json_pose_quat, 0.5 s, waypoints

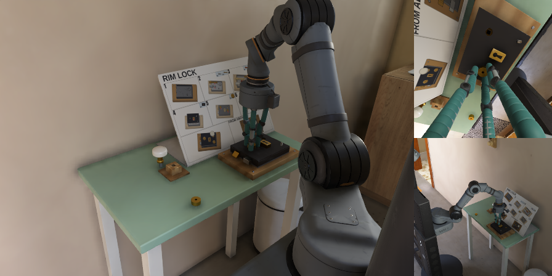R 508 -278 66, 1 0 -100, -39 -92 0, 25. Base. Camera -94 402 558, 68 -56 -47, -63 -78 1
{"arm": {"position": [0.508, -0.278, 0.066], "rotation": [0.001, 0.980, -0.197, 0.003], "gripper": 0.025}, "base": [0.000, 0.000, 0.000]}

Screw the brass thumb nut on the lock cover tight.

{"arm": {"position": [0.508, -0.277, 0.066], "rotation": [-0.002, 0.957, -0.289, 0.004], "gripper": 0.040}}
